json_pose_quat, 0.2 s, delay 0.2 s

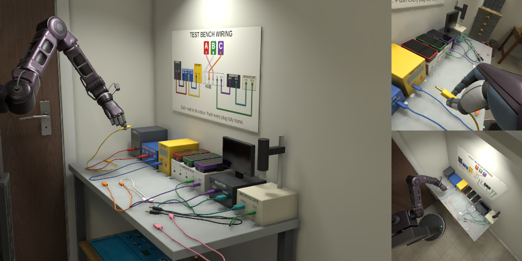R 260 -523 199, 19 -35 -92, -95 -30 -8, 0, tips 14 30 104, 13 48 106, 5 38 53, -9 36 47, -18 35 43. Base. Camera -1514 -351 523, 95 -25 -19, -26 -97 0
{"arm": {"position": [0.260, -0.523, 0.199], "rotation": [0.083, 0.784, -0.587, 0.183], "gripper": 0.000, "thumb": [0.014, 0.030, 0.104], "index": [0.013, 0.048, 0.106], "middle": [0.005, 0.038, 0.053], "ring": [-0.009, 0.036, 0.047], "little": [-0.018, 0.035, 0.043]}, "base": [0.000, 0.000, 0.000]}

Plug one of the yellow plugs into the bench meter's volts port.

{"arm": {"position": [0.207, -0.569, 0.135], "rotation": [0.048, 0.788, -0.590, 0.172], "thumb": [0.016, 0.048, 0.097], "index": [0.017, 0.028, 0.098], "middle": [0.005, 0.038, 0.052], "little": [-0.018, 0.034, 0.044]}}
